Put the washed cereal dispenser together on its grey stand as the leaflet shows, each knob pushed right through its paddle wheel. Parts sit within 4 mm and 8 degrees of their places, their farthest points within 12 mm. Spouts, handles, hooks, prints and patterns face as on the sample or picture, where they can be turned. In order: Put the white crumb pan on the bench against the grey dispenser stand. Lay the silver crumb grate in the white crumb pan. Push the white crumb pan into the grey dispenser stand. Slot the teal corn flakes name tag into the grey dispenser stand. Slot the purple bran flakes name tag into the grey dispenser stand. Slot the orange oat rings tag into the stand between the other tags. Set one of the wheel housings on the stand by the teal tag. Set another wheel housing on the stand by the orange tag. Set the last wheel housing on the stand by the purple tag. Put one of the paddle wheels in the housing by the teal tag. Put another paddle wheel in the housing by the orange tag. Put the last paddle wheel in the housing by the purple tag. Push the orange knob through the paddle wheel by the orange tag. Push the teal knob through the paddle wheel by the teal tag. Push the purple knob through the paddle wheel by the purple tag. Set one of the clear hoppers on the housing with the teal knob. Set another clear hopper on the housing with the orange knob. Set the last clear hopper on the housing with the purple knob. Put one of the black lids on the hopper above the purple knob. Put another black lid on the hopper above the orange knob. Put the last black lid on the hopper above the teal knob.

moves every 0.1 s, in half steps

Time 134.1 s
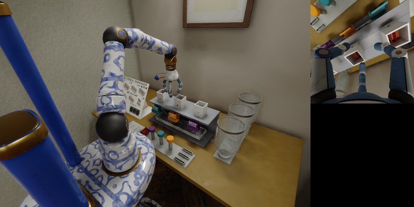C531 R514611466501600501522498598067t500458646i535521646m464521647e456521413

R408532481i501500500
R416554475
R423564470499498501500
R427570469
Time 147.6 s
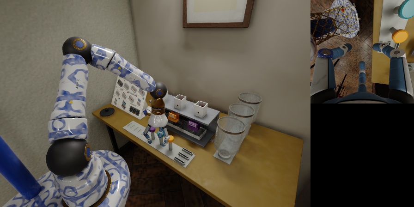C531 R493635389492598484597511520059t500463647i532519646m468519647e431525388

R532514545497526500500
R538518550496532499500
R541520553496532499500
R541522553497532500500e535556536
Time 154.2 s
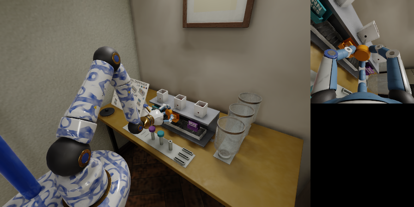C531 R509631439566523572571452449036t500474646i523513646m478512646e452536394

R503506511
hold
hold
hold
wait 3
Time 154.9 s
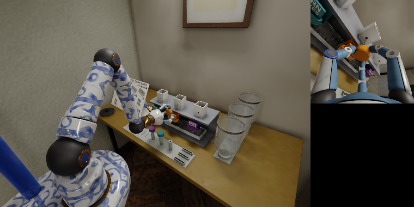C531 R509632441566522571571451449037t500474647i523513646m478512646e451538395

R503498506
R506496511
R507498513
R507498510
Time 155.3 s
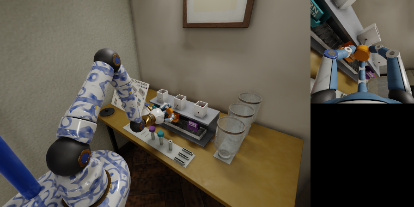C531 R510631443566522571571451449037t500474647i523513646m478512646e452538395

R509500508
R509498508
R506500506
R501500501
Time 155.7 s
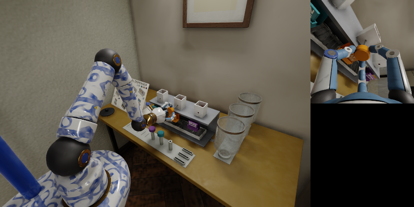C531 R512631445566522571571451449037t500474647i523513646m478512646e452538395

hold
Ri488491494
R501500501
R510500510501498499500
R519502518
R527502526501498499500
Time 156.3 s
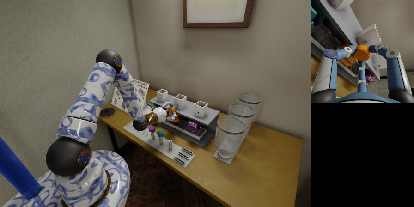C531 R514632447566522572571451450037t500473647i523513646m478512646e453539395

R530502529503498497500
R529502528
R523502525501498499500
R517500519
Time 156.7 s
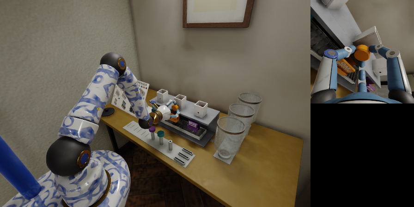C531 R520632453565519573571451450037t500473647i523513646m478512646e456542396

R513500512
R507500507
Rt500515494i485491493m514489494
Rt500516493i483490492m515488492
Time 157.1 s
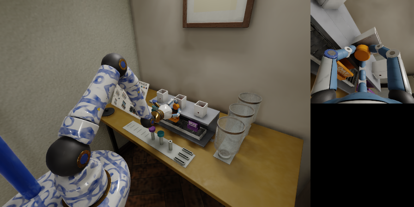C531 R521632454565519573571450450036t500474647i524513646m479513646e457543396

R501500501t500518492i480489490m517487491
Rt500513495i485491494m513490494
Rt500504498i495497498m505496498
R500502500t500499500i501500500m499500500
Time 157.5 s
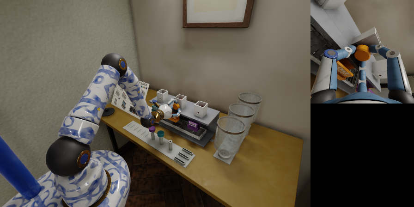C531 R521632454565519573571450450037t500474646i524513646m478513646e457543396

Rt500498500i501500500m499501500
Rt500498500i502501500m498501500
Rt500498500i502501500m497501500
Rt500496500i504502500m494502500
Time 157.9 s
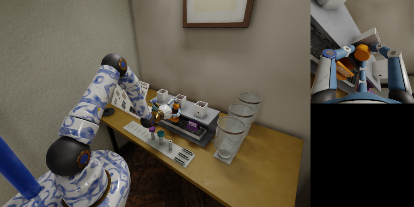C531 R521632454565519573571450450041t500471646i526514646m478514646e457543396

Rt500496500i503502500m492503500
Ri501501500m491503500
Rt500499500m491502501
Rm491501501
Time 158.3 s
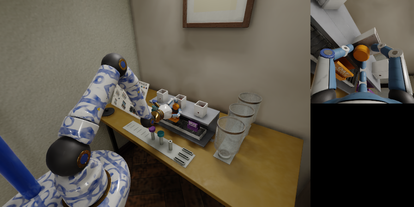C531 R521632454565519573571450450048t500467646i529516646m475517645e457543396

R500502497m491500501
R490500487i500501500m491500501
R481498476m491499502
R471494467499500504500
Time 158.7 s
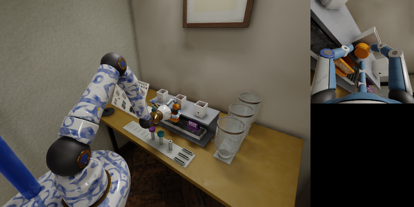C531 R519632452565519573571450450052t500467646i529516646m468518646e456542396

R465490461496500507500m497499501e481468485
R470490465486500514500m503499500e478452474
R478494474475500520500m505500499
R484496479471500525500m506500499
